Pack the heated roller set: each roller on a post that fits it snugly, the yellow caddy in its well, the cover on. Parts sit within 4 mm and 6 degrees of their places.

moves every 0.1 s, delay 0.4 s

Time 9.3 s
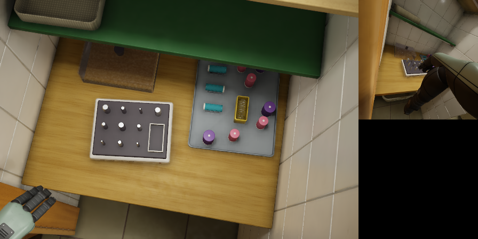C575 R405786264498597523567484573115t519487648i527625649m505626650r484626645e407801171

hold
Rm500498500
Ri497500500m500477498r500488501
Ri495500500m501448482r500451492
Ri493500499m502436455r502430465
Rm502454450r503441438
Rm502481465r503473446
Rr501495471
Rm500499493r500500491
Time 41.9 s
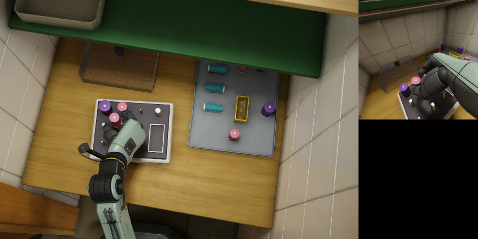C575 R452819331458571556580499560012t520535648i521577650m508554576r487552568e476819204

hold
hold
hold
R500508500t503525492i505473490
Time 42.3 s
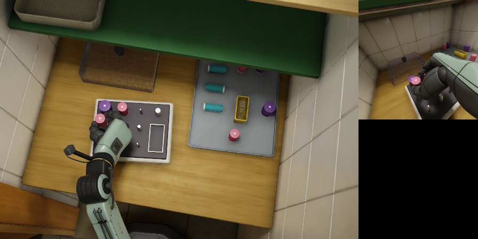C575 R447820331456571555578500562012t520535648i521577650m508554576r487552568e476819205

R500516500t503532488i506467486
R500519500t504533488i506466486
R499519500t504534487i505466485
R500523500
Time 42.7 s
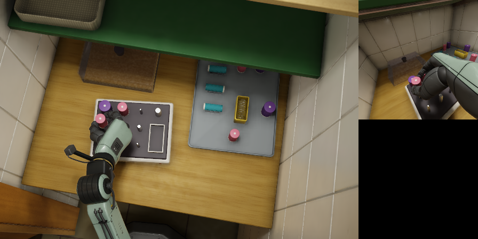C575 R447821331456571555578500562012t520535648i521577650m508554576r487552568e476819204

R499526500
R500521500
R500514500t503526491i505473490
R500507500t501509498i501491498
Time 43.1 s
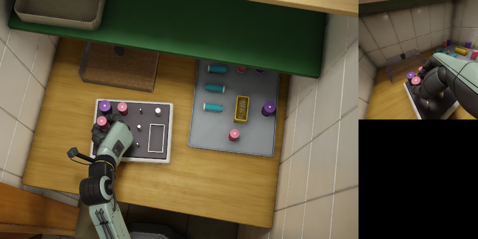C575 R447829331456570556578500562011t520535648i521576650m508554576r487552568e477819201

R500504500t499500500i499500500
R499501501t498499500i498500500
R499500501i499501500
R500499500t499500500
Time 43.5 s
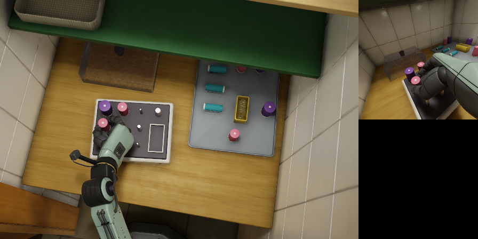C575 R447833331456570556578500562011t522535648i523577650m508554576r487552568e478819200

R500498500t500498500i500502500
R500498500t500494500i499506499m500499503r500499503
R500496500t499494500i499506499m500499504r500499506
R504487496500501500500t499497500i499504500m500498509r500499506
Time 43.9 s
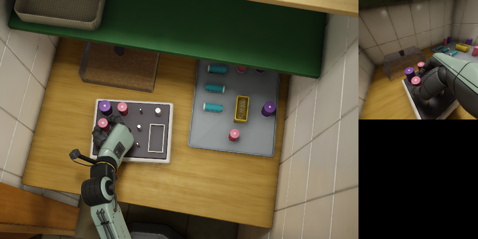C575 R447833331456571555578500562015t520533648i521579651m508554576r487552568e478819200

R510476491500502500500i500501500m500499509r500499506
R521468488500506500500m500500508r500498505
R530465488500511500500i500499500m500500503r500498505
R538471491500516499500m500500502
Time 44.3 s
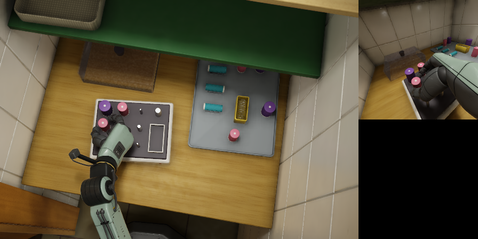C575 R447830331456571556579500562022t520527648i520585650m508553581r487551573e478819200

R542479495500518499500t500497500i499502500
R545487499500519500500t500494500i500506500
R547493501500520500500t500494500i500506500m500501501
R548498503500520500500
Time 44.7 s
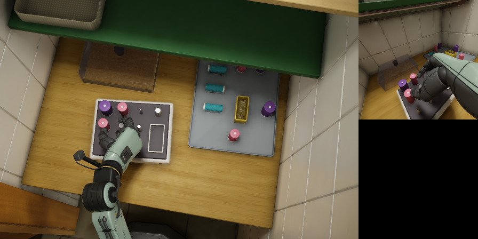C575 R460816326466571562587500549022t519528648i520585650m508552588r487548579e477819200

R548501506500520500500
R547504507500520499500
R547507508500520499500
R547509509500520499500
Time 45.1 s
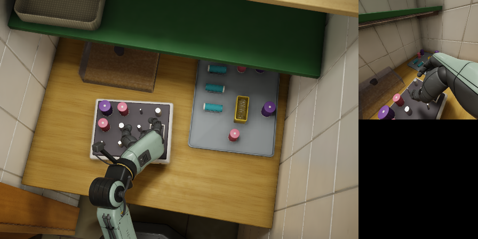C575 R481812326484571569597500522031t519522648i520591650m508553589r487548579e475819204

R547510509500520499500
R546511510500520500500
R546512511499520500500
R546512511499520499500
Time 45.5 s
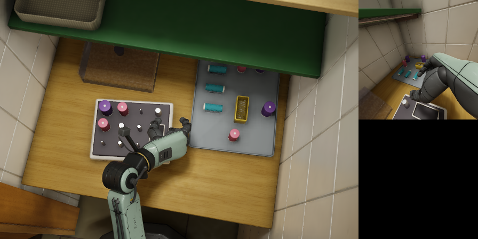C575 R502815329504570571600500494032t519521648i520591650m508553590r487548579e474819212

R546512511500520499500
R546512511500520500500
R546512511500519500500
R546512511500519499500
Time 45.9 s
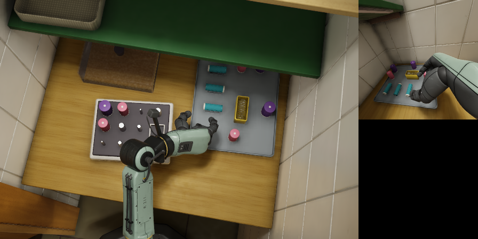C575 R523820333524571566594500465032t519521648i520591650m508553590r487548579e475818225

R546513511500520499500
R547513512499519500500
R547513512499516500500
R543513510500511500500
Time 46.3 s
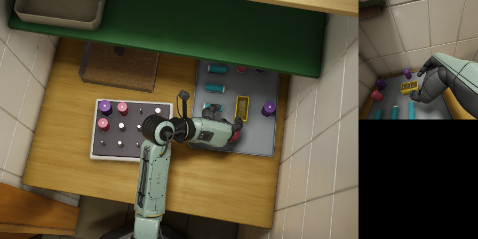C575 R544825337542571557580500440032t519521648i520591650m508553590r487548579e479815240

R535512508500506500500
R520507504
R506502501
R500500501
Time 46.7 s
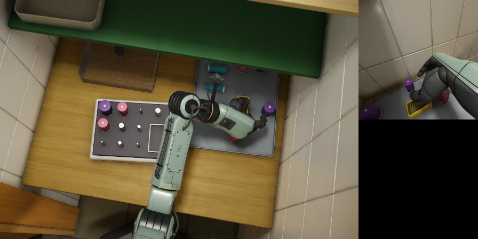C575 R565831341554571545564500423032t519521648i520591650m508553590r487548579e488808256

hold
hold
hold
R503508502
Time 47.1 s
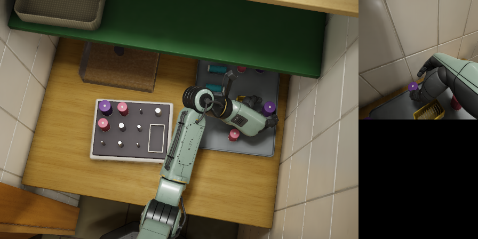C575 R570833342555571544562500422032t519521648i520591650m508553590r487548579e490806258

R506516505
R508519506
R507518506t500503500i500498500
R505513504t500506500i500495500
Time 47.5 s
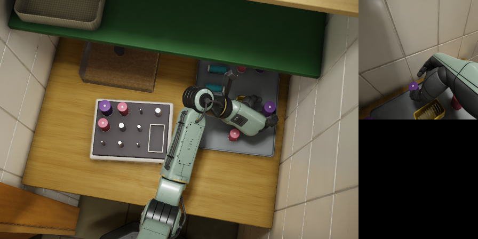C575 R570834343555571544563500422032t519521648i520591650m508553590r487548579e490806259

R503506501
R501502500t500504500i500495500
R500501500t500503500i500495500
Rt500503500i500495500
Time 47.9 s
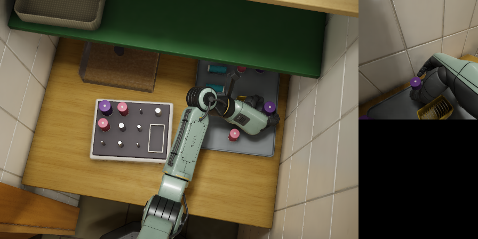C575 R573842345555571544562500422028t519524648i520589650m508553590r487548579e492804261

Rt500503500i500495500
Rt500504500i501495500
Rt500504500i500498500
Rt500505499i500494499m500500499
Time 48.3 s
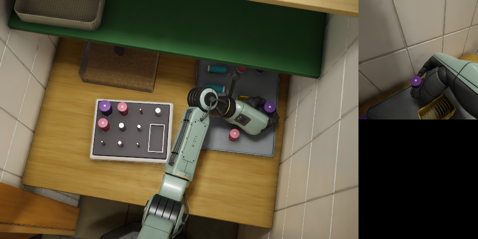C575 R574842346555571544563500422020t520529649i520583650m508553590r487548579e492804261

R500498500t501511497i502487496m500499496r500500497
R499488500t502516496i503481495r500500496
R496476499500499500500i503483495m500500496
R486468497500495500500t501518496i502483496m500500496r500500497
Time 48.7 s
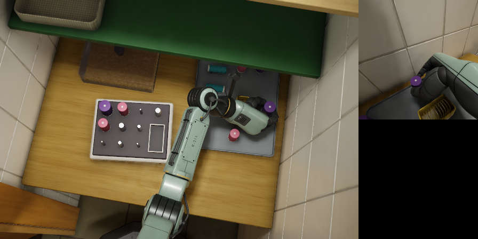C575 R574842346555571544563500422017t520531649i520581650m508553589r487548579e492804261

R477466495500491500500m500500496r500500497
R468471494500487500500m500500496r500500497
R460478493500484499500t502517496i503483495m500500496r500501497
R454486492500482499500m500500496r500501497
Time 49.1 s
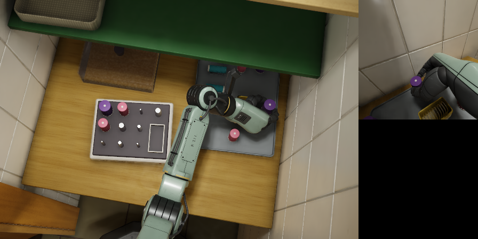C575 R571833345553571546565500424016t520531648i521579650m508552584r487548575e491805259

R452492492501481500500
R452494492501481500500m500501497r500501497
R452495492500481500500
R452496492500481500500
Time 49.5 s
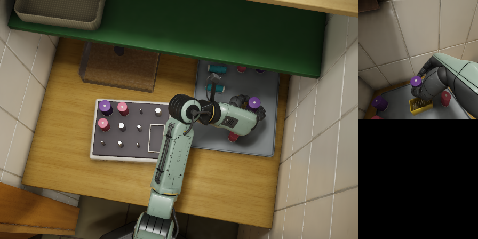C575 R553823343542571557581500441016t519531649i521579650m508552579r487549571e483812247

R452496492500482500500m500501499r500502499
R451496492500481500500
R451496493500481501500
R452496493500481501500
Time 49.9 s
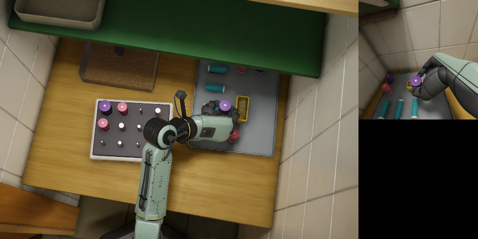C575 R532820340524571566594500466016t519531649i521579650m508553576r487550568e477817231

R452496493500481500500
R451497493500481500500
R451498494500481501500t503518495
R451498494500481501500
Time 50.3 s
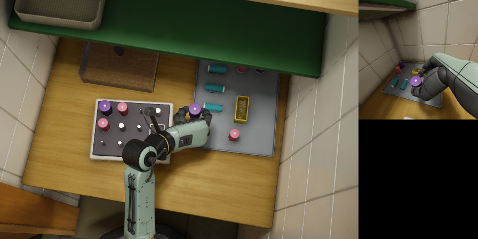C575 R509818337505571570600500493016t519531649i521579650m508554575r487552568e474819219

R451498494500480501500
R451500494500481501500
R450502494500483501500
R455506494500487501500
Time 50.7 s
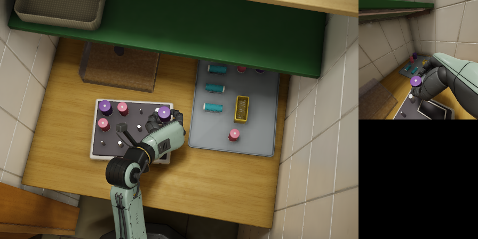C575 R487817334486571569598499520016t520531648i521579650m508554575r487552568e474819209

R464510495500492501500
R478509497
R491505499
hold
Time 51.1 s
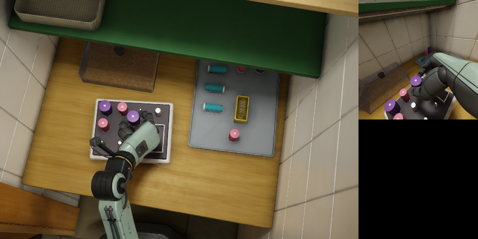C575 R466817331470571564590500543016t520531648i521579650m508554575r487552568e476819205

hold
R500508500
R499516499t503526492i504474491m500500501r500499500
R499519499t504533488i505467487
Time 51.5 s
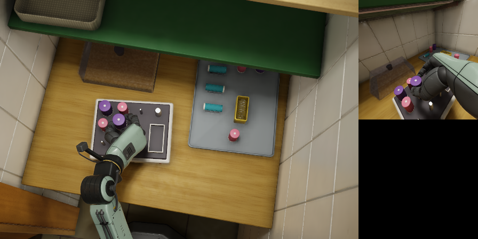C575 R460820330468571563589500545016t520531648i521579650m508554575r487552568e476819204

R500519500t504534488
R500524500t504535488i506466487
R500525500
R499520500
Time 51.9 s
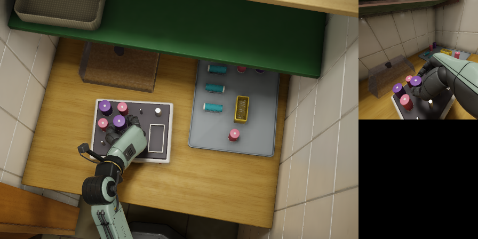C575 R460825330468571563589500545016t520532648i520579650m508554576r487551568e477819201

R500512501t502527492i500471489
R500506502500500499500t499509498i497489497
R499503502t499499500i499500500
R499501502i499500500
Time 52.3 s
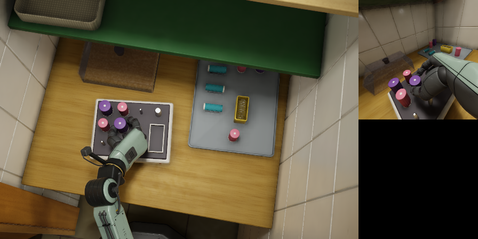C575 R460833330467571563589501545015t522532648i528579651m508554576r487551568e478819198

R499499502t499499500i499500500
R500498501t499499500i499500500
R500497501t500497500i499502500
Rt499494500i498507499m500499504r500499503
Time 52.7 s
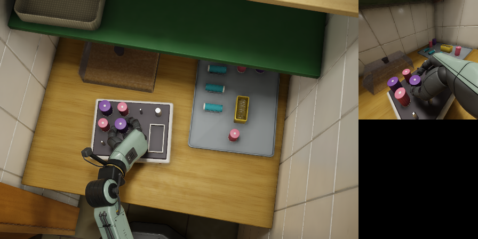C575 R460833330468571563589500545018t522530649i526581651m508554576r487551568e478819198

R500496500t499494500i496507499m500500507r500498507
R503487495t499497500i496505499m500500507r500497508
R508476490500501500500i497501500m500500507r500499507
R518467490501504500500t499501500m499499506r500500505
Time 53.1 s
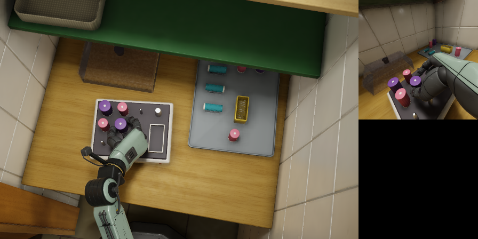C575 R460832330468571563589500545023t521527649i524584651m508554577r487551568e478819199

R528464493503507500500
R537470501503510500500r500500502
R543480510504512500500m500500501
R546490518504512500500m500500501
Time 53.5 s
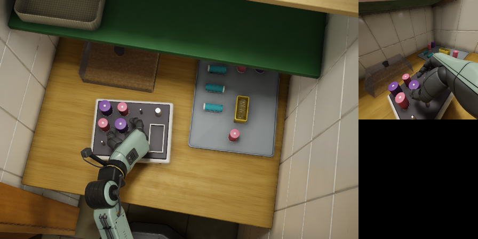C575 R464822327470570564590500543028t520524649i520588650m508553587r487549578e478819198

R547498523504512500500
R547504526504513500500
R545509527504513500500
R543512529505513500500
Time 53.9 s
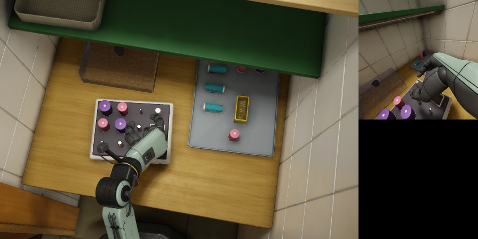C575 R482813330480566572596498528027t520524649i520588650m508552589r487549579e475819202

R543513529505514500500
R542514529504513500500
R542515530504513500500
R542516530504513499500
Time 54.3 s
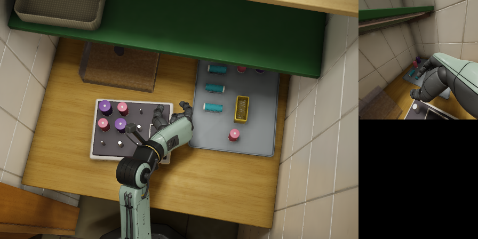C575 R503816342493562578599498510027t520525649i520588650m508552589r487549579e474819213

R541516530504513499500
R540516531504513500500
R541517531504513500500
R541517531504512500500
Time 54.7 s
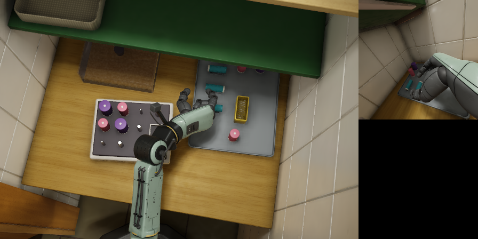C575 R522822355508557582600498491027t520525649i520588650m508552589r487549579e476818227

R540516530503511500500
R534515526502507500500
R526513521501504500500
R515508512
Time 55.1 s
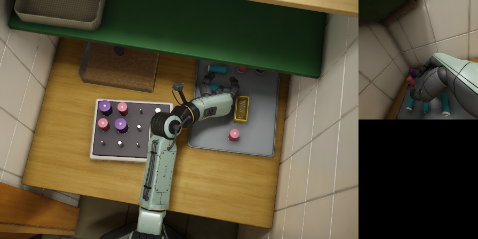C575 R541829368524552582596499473027t520525649i520588650m508552589r487549579e481814244

R505503504
hold
hold
hold
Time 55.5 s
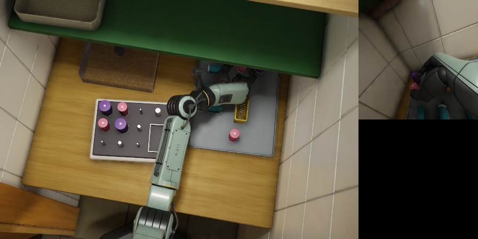C575 R553834377530550581594500466027t520525649i520588650m508552589r487549579e486808256

hold
R502507505
R504514510
R504517512
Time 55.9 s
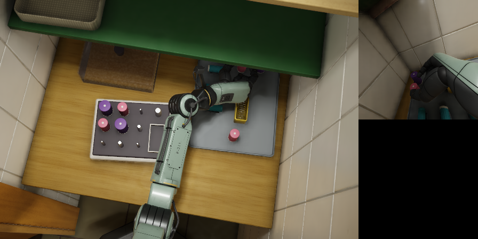C575 R553834377530550581594500466027t520525649i520588650m508552589r487549579e486808256

R503516511t500502500i499498500
R503511508t500505500i500495500
R502506504i500494500
R501502501t500504500i500494500
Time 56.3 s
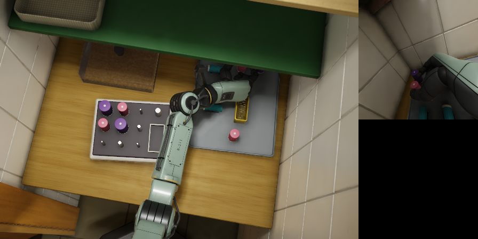C575 R555839381530550581594500466027t520525649i520588650m508552589r487549579e487806260

R500501500t500504500i500494500
Ri501494500
Rt500504500i501493500
Rt500504500i501493500
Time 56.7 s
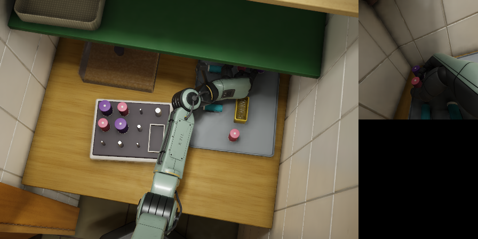C575 R555842383530550581594500466019t520529649i520583650m508552589r487549579e488804263

Rt500503499i500495498
Rt500510497i501490496m500500497r500500497
R499498499t501517495i502484494m500500496r500500496
R497489497t502519495
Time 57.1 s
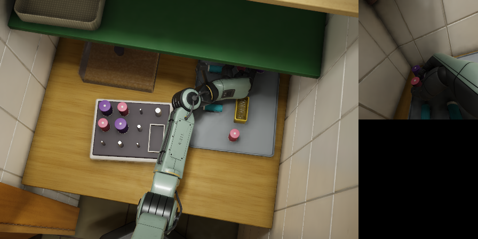C575 R555843383530550581594500466014t520532649i521577651m508553589r487549579e488804263

R492480494m500500496r500500497
R481476487500498500500i503484495m500500496r500500497
R471478480500497500500r500500497
R466480475501495500500m500500496r500501497
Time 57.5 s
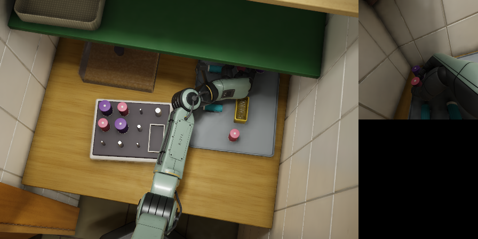C575 R555841383530550581594500466012t520533648i521575649m508553586r487549576e487804262

R463482473501494500500r500501497
R461485471500493500500m500500496r500501497
R460487471500493500500
R460488471500493499500m500501497r500501498
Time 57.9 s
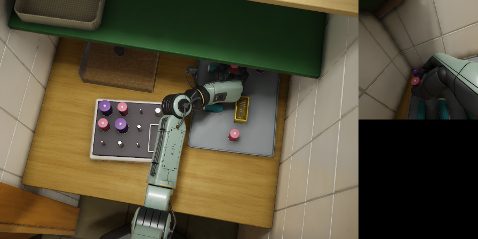C575 R543831375526550583595500470012t520533648i522575650m508553581r487549572e482811250

R460489472500493499500
R460490472501493500500
R460490471501493500500r500501499
R460490471500493500500
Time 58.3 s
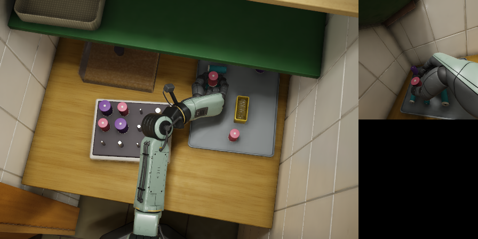C575 R525825362517550585598500480012t520533648i522575650m508553577r487550569e477817234

R460491471500493500500
R460492471500493500500
R460492472500493500500
R459492472500492501500
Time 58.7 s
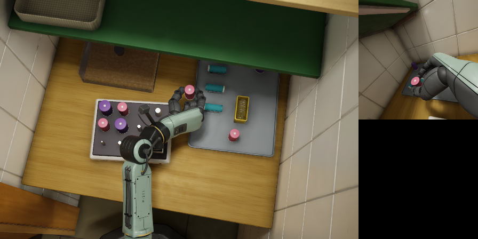C575 R507820350509550586599500490013t520533648i522575650m508554576r487551568e474819219

R459494471500492501500
R459495471500493500500
R459496471500493500500
R458500471500493500500
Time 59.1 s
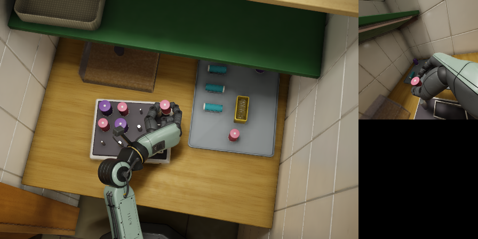C575 R489816337500550586600500500013t520533648i522575650m508554576r487552568e475819206

R459504472500493500500
R466510477500495500500
R476516484500497501500
R486514492t503518495i501485495
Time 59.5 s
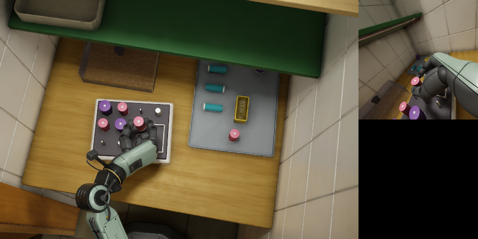C575 R470815324492550586600500510013t520533648i522575650m508554576r487552568e481818197

R495507497500499500500
hold
hold
hold
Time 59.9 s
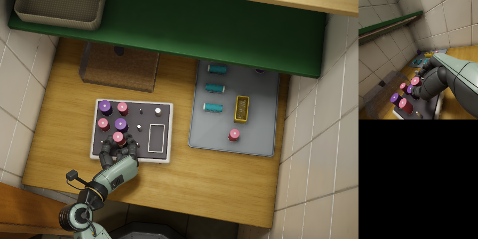C575 R459820316488550586599500514013t520533648i521575650m508554576r487552568e486817195

R499509501t503521494i503481494
R499517502t504532489i505471489
R500519501t504533488i506469488
R500519500t504534487i506468487
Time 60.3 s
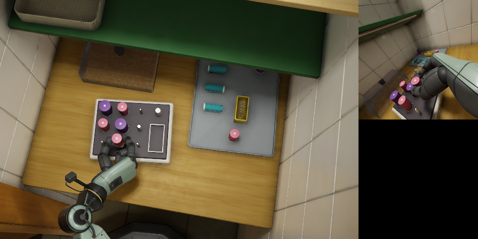C575 R459820316487550586599500515012t520533648i521576650m508554576r487552568e486817195

R500524500
R500527501
R500522501
R500514500t501525492i505475491
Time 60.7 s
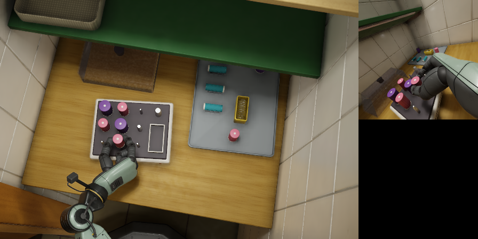C575 R459827317487549586599500515011t522535648i521576650m508554576r487552568e487817194

R500507500t500509498i501491498
R500503501t499500500i499500500
R500501501t499500500i499501500
R500500501t499500500i499501500
